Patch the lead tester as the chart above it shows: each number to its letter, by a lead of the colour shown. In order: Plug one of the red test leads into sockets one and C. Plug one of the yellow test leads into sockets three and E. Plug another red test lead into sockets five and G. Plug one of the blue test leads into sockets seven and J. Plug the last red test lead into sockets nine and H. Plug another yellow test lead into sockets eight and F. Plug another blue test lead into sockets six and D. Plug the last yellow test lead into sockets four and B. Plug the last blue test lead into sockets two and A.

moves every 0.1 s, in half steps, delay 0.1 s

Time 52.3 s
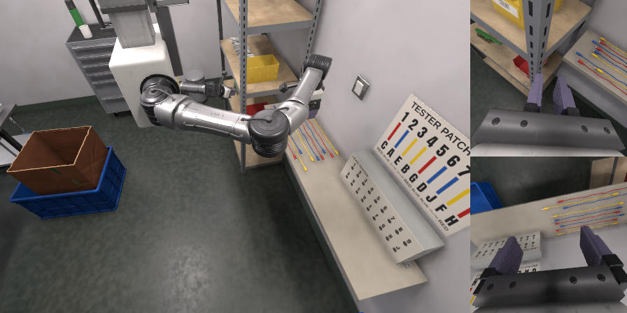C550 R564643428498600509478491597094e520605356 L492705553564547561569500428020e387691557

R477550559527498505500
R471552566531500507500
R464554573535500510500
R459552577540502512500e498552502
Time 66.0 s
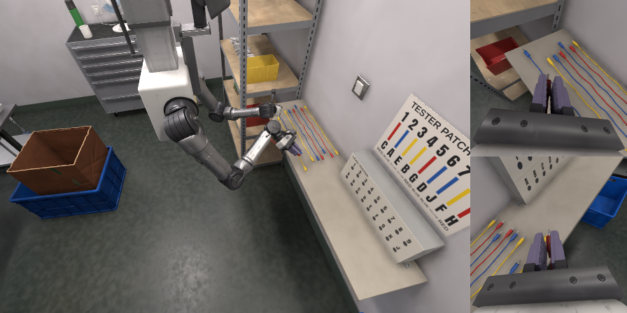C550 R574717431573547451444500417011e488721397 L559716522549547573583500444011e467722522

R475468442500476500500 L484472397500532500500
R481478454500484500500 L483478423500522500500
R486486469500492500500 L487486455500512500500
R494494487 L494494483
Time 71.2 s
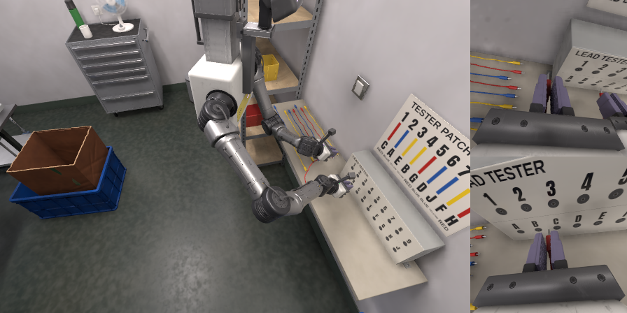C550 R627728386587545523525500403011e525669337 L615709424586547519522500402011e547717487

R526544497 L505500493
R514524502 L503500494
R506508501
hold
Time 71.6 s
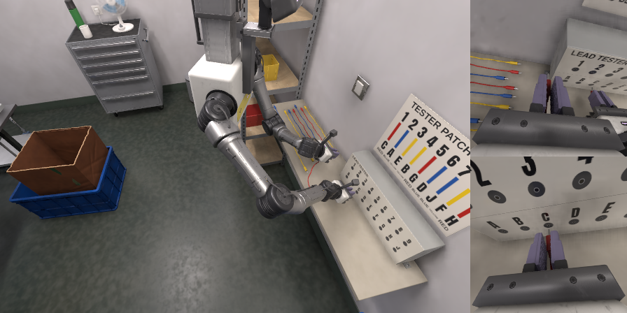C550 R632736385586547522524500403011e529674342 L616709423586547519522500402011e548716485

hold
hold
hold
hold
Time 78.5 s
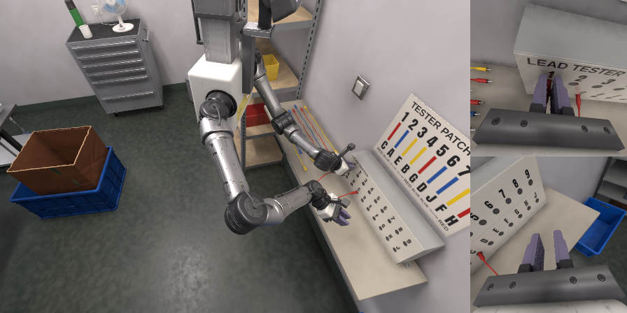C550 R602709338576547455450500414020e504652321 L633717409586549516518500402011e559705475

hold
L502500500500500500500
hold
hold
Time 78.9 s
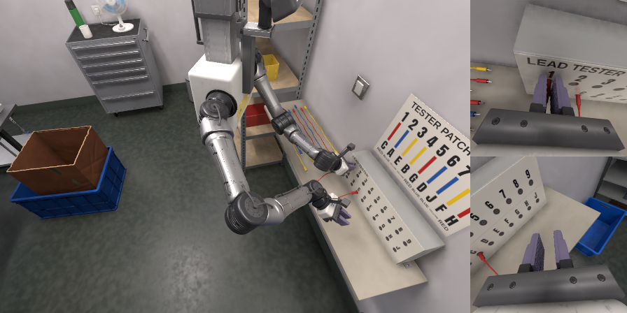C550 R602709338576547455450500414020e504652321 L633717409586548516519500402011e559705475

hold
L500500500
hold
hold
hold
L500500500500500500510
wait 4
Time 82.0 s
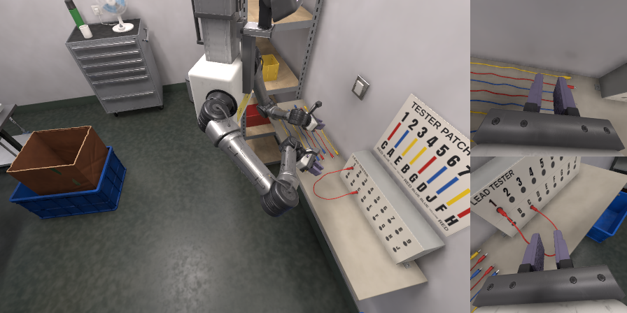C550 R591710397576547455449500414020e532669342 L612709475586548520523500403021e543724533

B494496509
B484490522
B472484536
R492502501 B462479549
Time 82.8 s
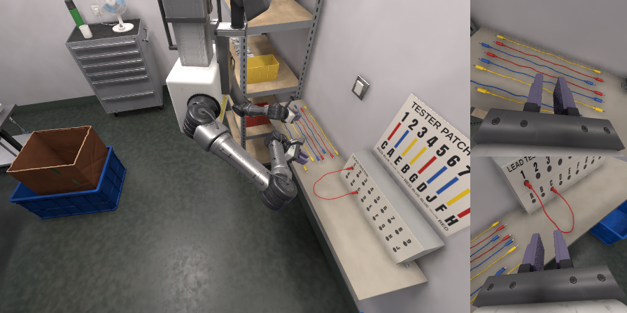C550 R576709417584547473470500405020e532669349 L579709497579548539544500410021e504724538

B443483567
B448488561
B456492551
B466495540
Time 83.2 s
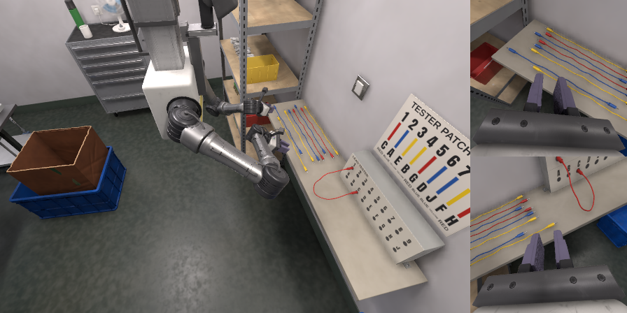C550 R557710436588547490489500401020e528669360 L544710515570548553561500421021e462724540

B477498527
B490500513
hold
hold
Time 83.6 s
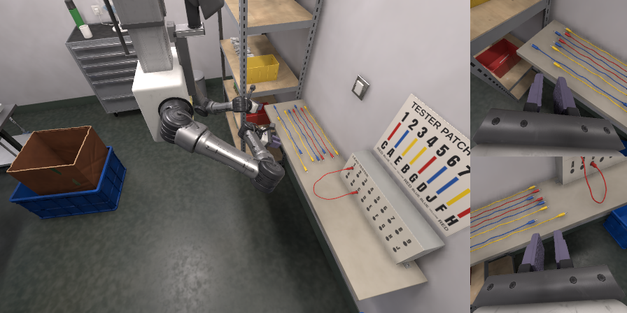C550 R550710443588547496496500400020e525669366 L531710521566548558566500425021e444724540

hold
hold
hold
hold
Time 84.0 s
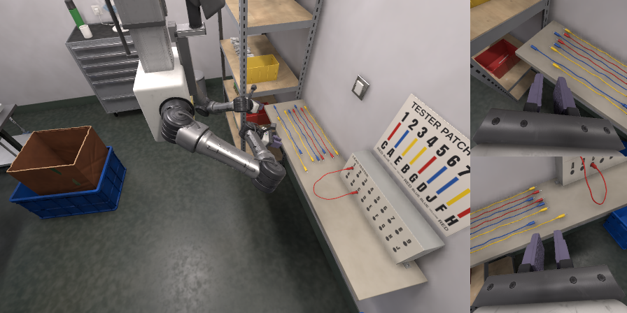C550 R551710443588547496496500400020e526669366 L532709521566548558566500425021e445724540

hold
hold
R516506500500504500503 L513506505500496500500
R536514498500512500500 L531514510500490500500
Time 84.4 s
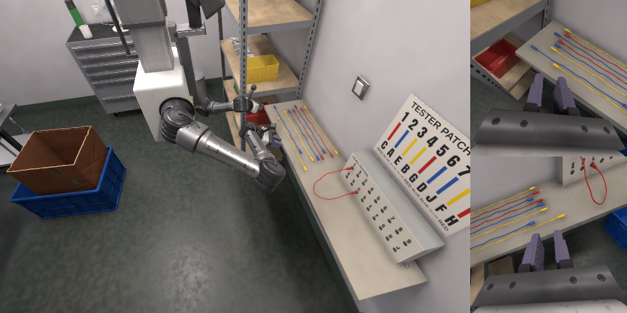C550 R551710443588547496495500400020e525669366 L532710521566548558566500425021e445724540

R561522491500524500500 L551522520500482500500
R579528483500534500500 L560528531500472500500
R578534475500542500500 L560532535500464500500
R573534467500548500500 L554534536500460500500
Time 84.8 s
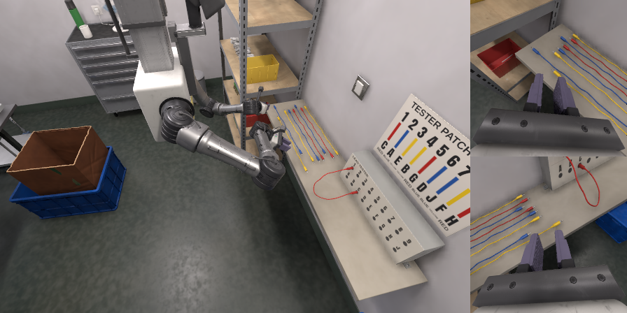C550 R566715440585547478475500403023e526671370 L544715526555548569578500438021e452723536

R563532469500552500500 L548536533500458500500
R553532470500552500500 L544536531500456500500
R547532474500552500500 L543534527500456500500
R546534479500552498500 L543534521500456498500
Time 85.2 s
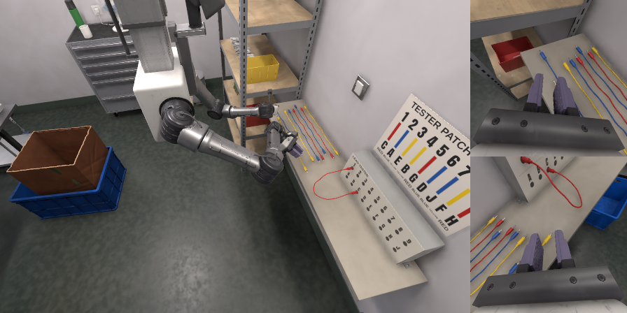C550 R579723433571547447441500420023e526677380 L554723534530547583594501466021e465720527

R545538487500548498500 L544538515500460500500
R540546493500542500500 L544544511500466500500
R530556499502534500500 L533554504500474500500
R518560502502524500500 L522560501500482500500
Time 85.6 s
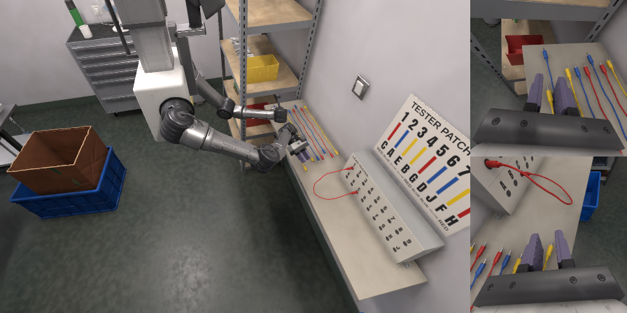C550 R588732430549547426417500445023e526682396 L564732537505547588600500494021e480711517

R506550501 L510550501
R502532502500502500500 L502534500498498500500
R500516500 L500518498
L502504498
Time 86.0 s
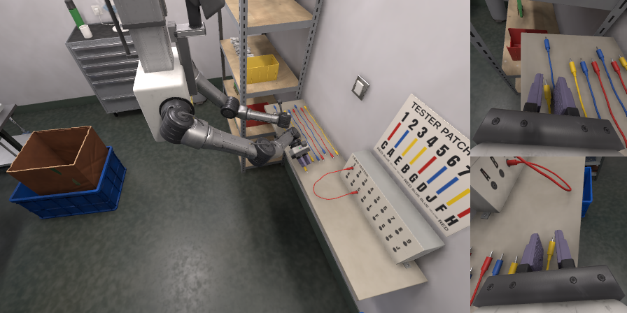C550 R590741430543547423413500452023e523686408 L566741537500547588600501500021e487706513

hold
hold
R504512502 L504510502500498498500
R508522503500502500500 L506518501502496498500
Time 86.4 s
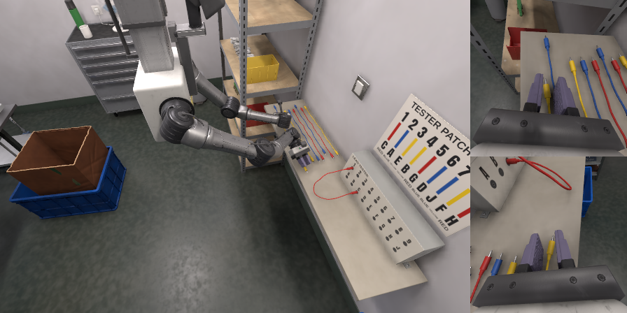C550 R590741430543547423413500451023e523686408 L566742537500547588600500500021e487706513

R506524503 L506518499
R502522502 L502516500
R498518500 L500510500
R498514500 L498506500
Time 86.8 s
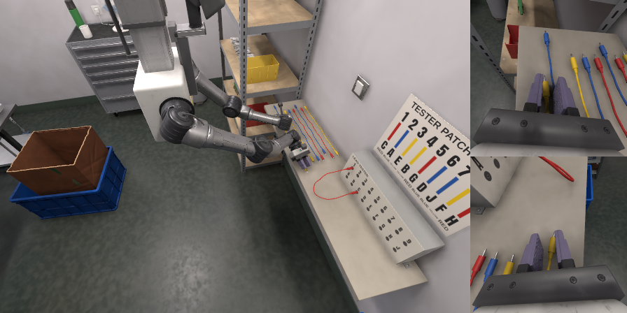C550 R591747431542547422412500452023e521687414 L567745537499546589600499502021e490703511

L496502500
L494500501
hold
L498500500
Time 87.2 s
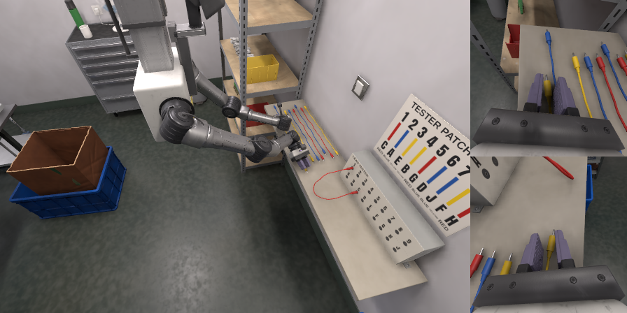C550 R591747431542547422412500452023e520688416 L566746537499547588600499501021e489704511

L500508500
L500514500
hold
L500504500
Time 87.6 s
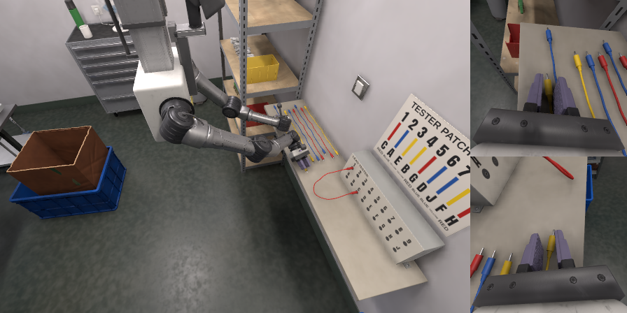C550 R591747431542547422412500452023e520688416 L566747537499546589600499502021e489704511

L498504500498500500500
hold
hold
R500506500502500500478 L500504500500500500479
hold
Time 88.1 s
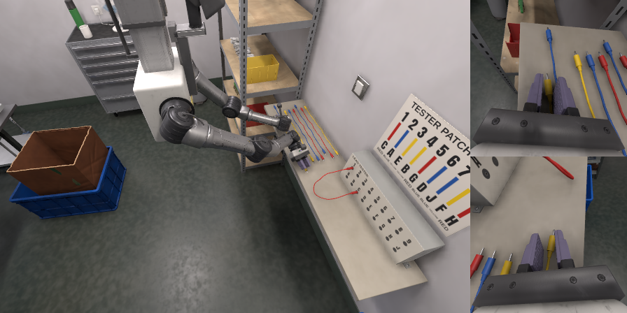C550 R591747431542547422412500452022e520688416 L566747537499547588600500502021e489704511

hold
hold
hold
hold
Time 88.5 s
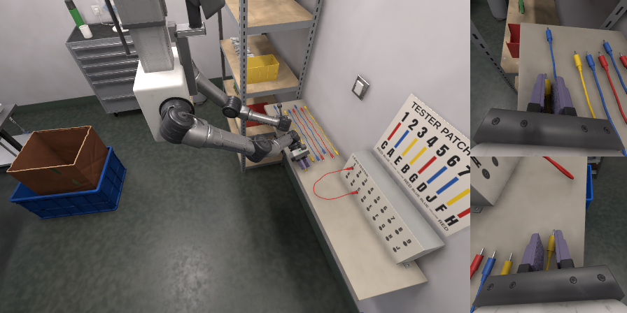C550 R591747431542547422412500452016e520688416 L566747537499546589600500502012e490703511

hold
hold
R500504500 L500502502
R498494498 L498494500
R496480498500498500500 L496480500
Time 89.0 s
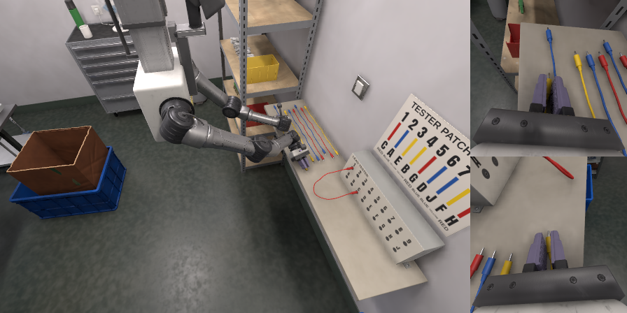C550 R591747431542547423412500452011e520688416 L566747537499547588600500502011e489703511

R498454500500490500500 L496456496500506500500
R502432504500480500500e528468428 L499438492500514500500
R502420502500468500500 L500428482500526500500
R498420502500458500500 L501424472502534500500
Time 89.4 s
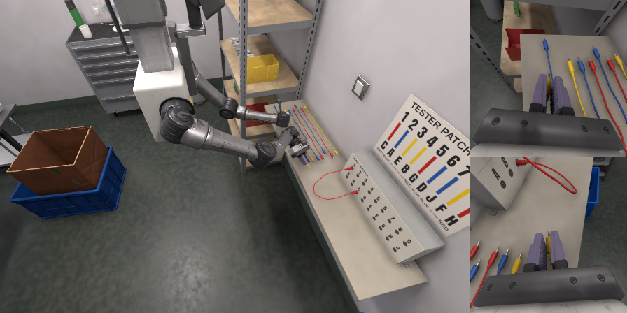C550 R591736432551547428418501442011e524685405 L565737536506547588600499494011e485708514

R492432501498454500500 L497432458502540500500
R486446502498450500500 L496440444502544500500
R478458505500448500500 L490452433502546500500
R472464503500448500500 L485460425500546500500
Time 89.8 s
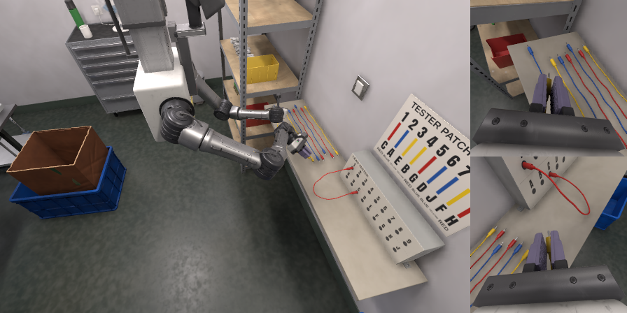C550 R588722432573547450444500417011e527676385 L565722525533547582593499464011e476714518

R462466504500448500500 L481464420500546500500
R454466505500450500500 L476464416500542500500
R448466500500454500500e486466429 L469466419502538500500
R445468494500460500500e484464433 L465468427500530500500
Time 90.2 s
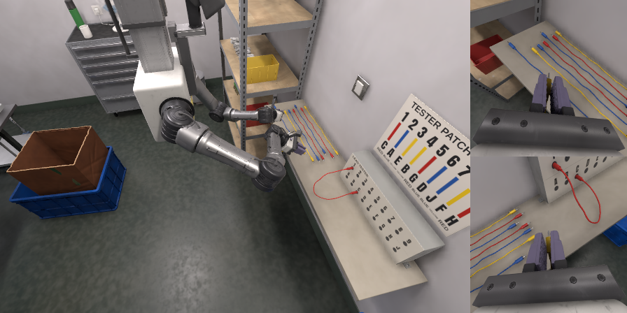C550 R579714433586547481478500402011e526669367 L560714508558547567576499435011e469718519

R455476493500474500500 L470476449500520500500
R471484493500486500500 L480486468500512500500
R488492497 L490494487
R496498498500498500500
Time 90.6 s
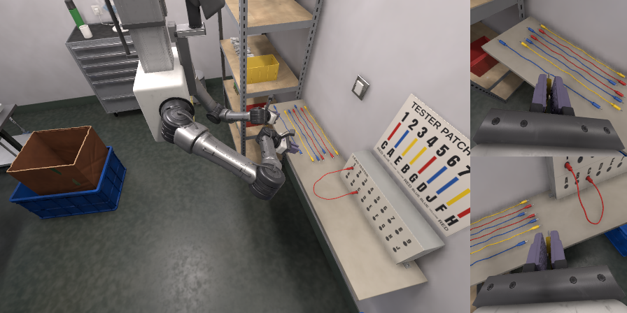C550 R571710432588547496496500400011e523664356 L554709498566547558566500425011e465720518

hold
hold
B501500499
B504500494
B511500483
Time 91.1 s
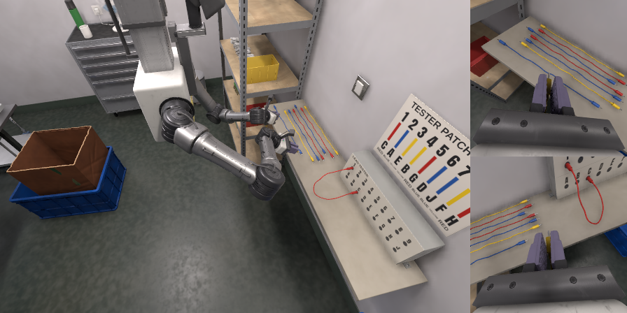C550 R570710432588547496496500400011e522664356 L554709497566547558566500425011e465720518

R504498500 B519501470
B527502459
B534503449
B540506440
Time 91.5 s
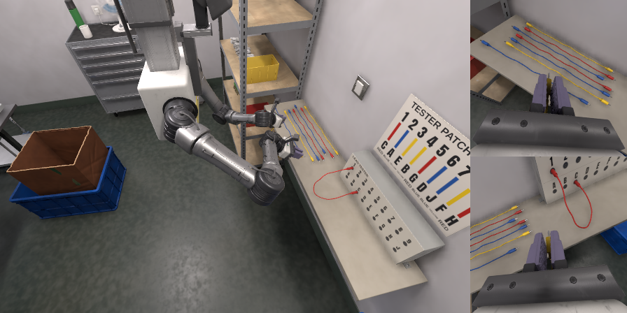C550 R575710421588547489488500401011e521664349 L564710488571547553560500420011e478720516

B545508433
B548510428
B549514424
B549517424
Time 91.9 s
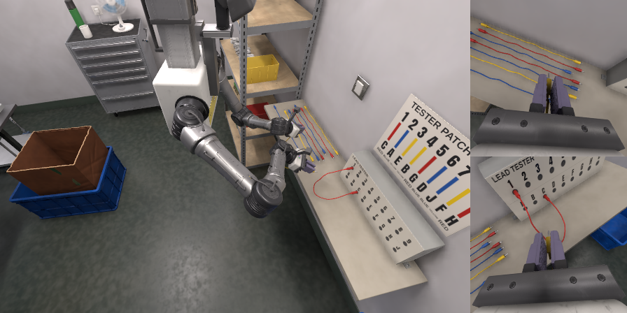C550 R585710397584547472468500405011e517664338 L587709465580547538543500410011e508720509

B547519425
B544521428
B539522433
B534521440
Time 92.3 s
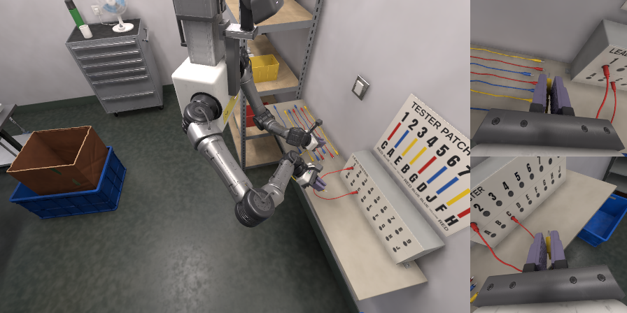C550 R589709373575547454448500415011e509664331 L607709439587547519521500402011e539720500

B528519449
B521516459
B514512470
B508507482
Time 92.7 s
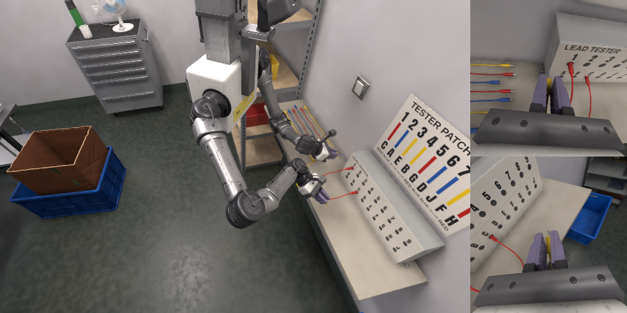C550 R588709359567547442435500424011e502664330 L616709421588547505505500400011e559720492

hold
hold
hold
hold
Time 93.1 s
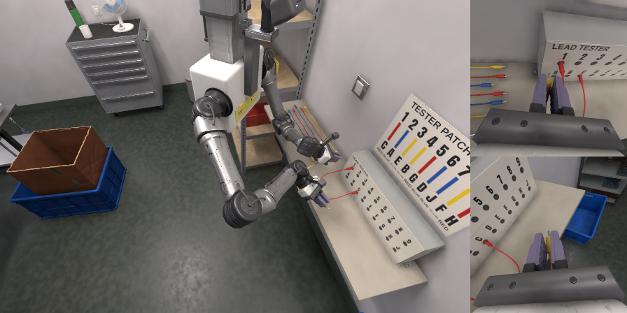C550 R587709356565547440432500427011e501664330 L616709417588547502502500400011e562720490

hold
hold
hold
R522500495500492500500 L500500496
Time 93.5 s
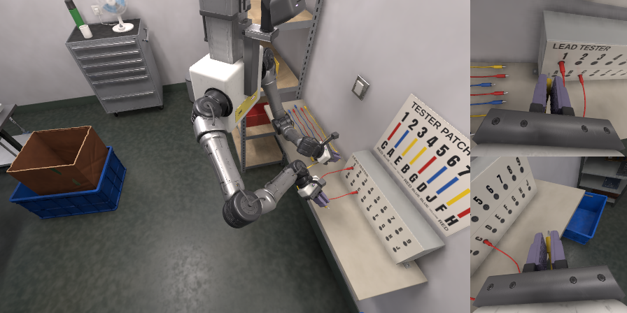C550 R587710357565547440432500427011e501664330 L616709417588547502502500400011e562720490

R547500493500482500500 L499500488500498500500
R582502497500466500500 L498498480500496500500
R609502504500450500500 L495496476500494500500
R615502517500438500500 L497498474500492500500
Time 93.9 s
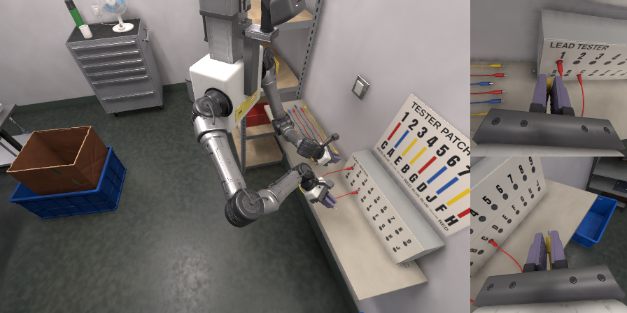C550 R597710356572547449443500418011e503662330 L616709415588547503504500400011e562720488

R606502528500432500500 L499500476500492500500
R596502533502430500500 L501500476500492500500
R588504530502434500500 L503498477500492500500
R578518517500442500500 L505498477500492500500
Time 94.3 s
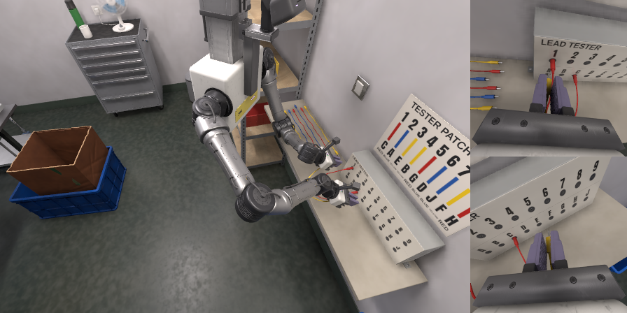C550 R620711361588547489488500401011e512657333 L616709410588546509510500400011e561717481

R569536506500454500500 L508498479500490502500
R546564501500474500500 L510498481500490502500
R526586499 L510500481500492500500
R510590501 L510500481500494500500
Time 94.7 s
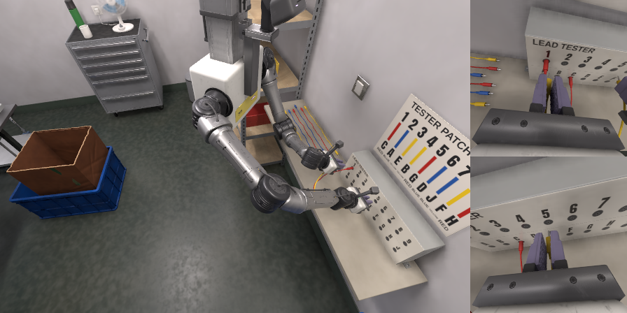C550 R635718363586547518521500402011e524659341 L618709405587547515517500401011e561714474

R506576503 L512500481500496500500
R504552502 L512498484
R502530500 L509498491500498500500
R500514500 L504500496
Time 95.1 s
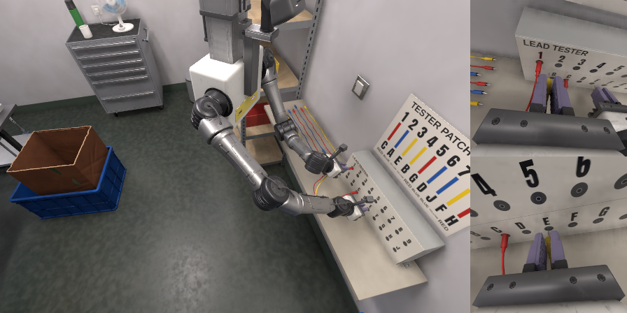C550 R637734363586547519521500402011e526673349 L620709401587547518520500402011e562711469

R500506500
hold
hold
R508500501
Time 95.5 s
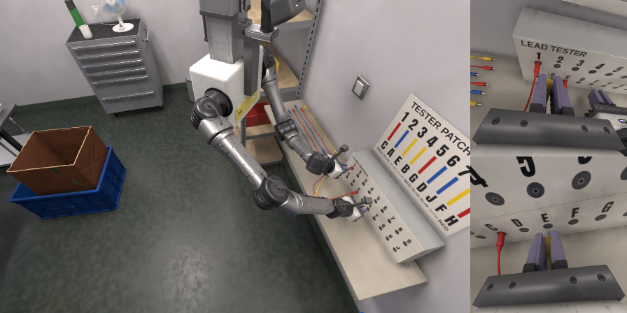C550 R637736363586547518521500402011e526674350 L621709401586547519521500402011e562710468

R515500504
R517498506 L500500500
R517498504
R519498504
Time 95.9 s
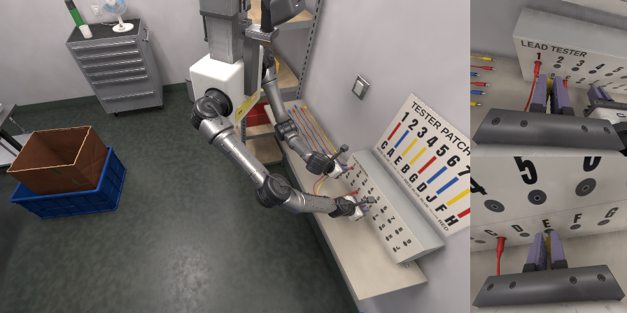C550 R640736364586547518521500402011e529674352 L621709401586547519521500402011e562710468

R523496507
R527492509500498498500
R527490511
R525490511
